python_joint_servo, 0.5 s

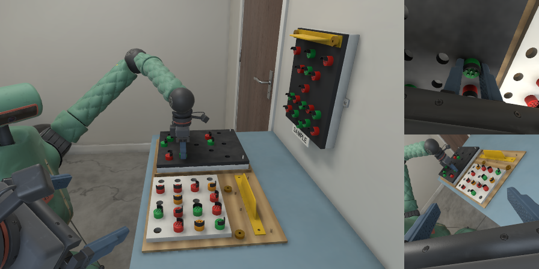R joints 64 101 -24 104 153 -77 -15, 493 -568 310, 43 81 -40, 73 -57 -37, 110. L joints 133 30 -111 110 -56 81 -112, 641 25 70, 0 0 -100, -3 -100 0, 26. Torso joints 271. Base. Camera 617 -887 561, 9 91 -41, 99 -10 1
right.servo_j([1.122, 1.760, -0.426, 1.815, 2.678, -1.346, -0.266])
right.gripper.move(0.110)
left.servo_j([2.313, 0.530, -1.942, 1.924, -0.970, 1.407, -1.947])
left.gripper.move(0.026)
torso.move(0.271)
base.move(0.000, 0.000, 0.000)

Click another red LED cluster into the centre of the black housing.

right.servo_j([1.121, 1.758, -0.423, 1.814, 2.676, -1.347, -0.263])
left.servo_j([2.326, 0.525, -1.950, 1.918, -0.957, 1.407, -1.955])
left.gripper.move(0.037)
torso.move(0.270)
